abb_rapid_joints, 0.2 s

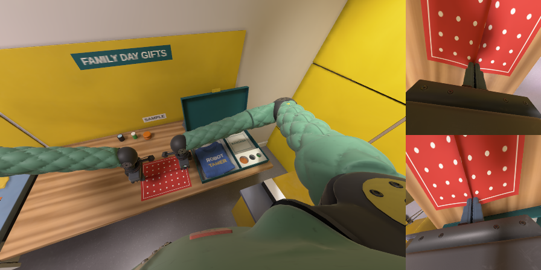R joints 68 36 -100 123 61 -81 2, 526 -42 30, 0 0 -100, 100 -2 0, 2. L joints 87 48 -124 127 64 -63 -5, 529 186 29, 0 0 -100, -100 2 0, 2. Torso joints 767. Base. Head -18 48. Camera 139 -23 724, 63 -21 -75, -31 -95 0
T_ROB_R: MoveAbsJ [67.6,36.4,-100.1,123.3,61.3,-81.2,1.9], vmax, fine, tool0;
T_ROB_R: g_MoveTo 1.9;
T_ROB_L: MoveAbsJ [87.4,47.7,-123.8,127.3,64.5,-63.5,-4.9], vmax, fine, tool0;
T_ROB_L: g_MoveTo 1.8;
Set_torso [767.2];
Set_base [0.0,0.0,0.0];
Set_head [-18.0,47.9];

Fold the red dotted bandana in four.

T_ROB_R: MoveAbsJ [69.3,36.5,-99.7,124.2,63.1,-81.8,2.2], vmax, fine, tool0;
T_ROB_R: g_MoveTo 3.9;
T_ROB_L: MoveAbsJ [89.5,48.1,-123.7,128.3,66.4,-64.0,-4.8], vmax, fine, tool0;
T_ROB_L: g_MoveTo 2.6;
Set_base [-0.1,0.0,0.0];
